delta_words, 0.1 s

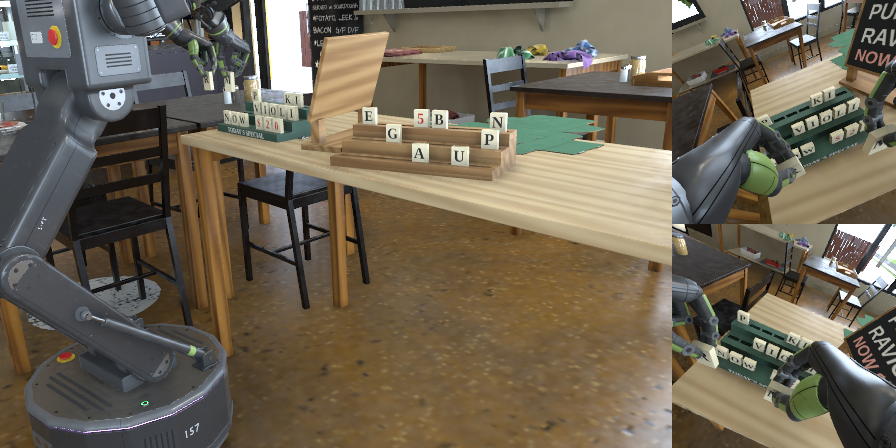R -305 151 1824, -22 94 25, 75 1 66, 7, tips 15 35 124, 24 57 125, 6 56 125, -10 43 56, -22 42 51. L -390 157 1942, 22 94 -25, -74 0 -67, 7, tips 15 -35 124, 23 -57 125, 6 -56 125, -10 -43 56, -22 -42 51. Base. Camera 1127, -1 32 95, 100 4 0

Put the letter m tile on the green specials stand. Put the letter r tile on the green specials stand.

R right 0 tipaway 0 close 7t500517494i499493497m499488494r500500500l500500500 L right 0 tipaway 0 close 7t500482494i499508497m499511494r499500501l500500500 B502507500
